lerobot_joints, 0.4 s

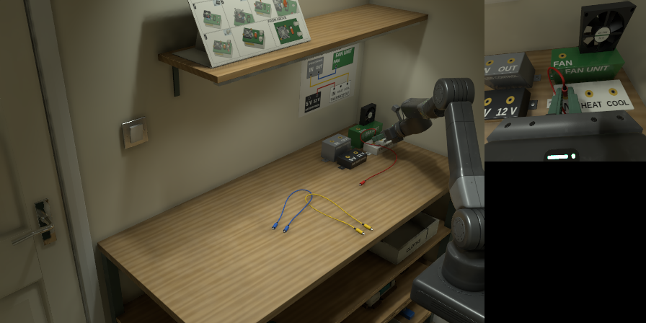R joints 40 54 58 58 37 -78, 688 -421 63, 80 0 -60, 0 -100 0, 10. Torso joints 413. Base. Camera -373 1338 1021, 64 -60 -48, -68 -73 0
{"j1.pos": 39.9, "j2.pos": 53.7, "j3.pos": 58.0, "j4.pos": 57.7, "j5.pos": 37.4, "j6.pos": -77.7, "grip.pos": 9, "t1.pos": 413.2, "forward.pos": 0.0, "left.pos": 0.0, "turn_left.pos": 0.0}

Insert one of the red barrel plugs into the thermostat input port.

{"j1.pos": 40.0, "j2.pos": 54.7, "j3.pos": 58.1, "j4.pos": 58.6, "j5.pos": 37.0, "j6.pos": -79.0, "grip.pos": 0, "t1.pos": 412.8, "forward.pos": 0.2, "left.pos": -0.1, "turn_left.pos": 0.0}
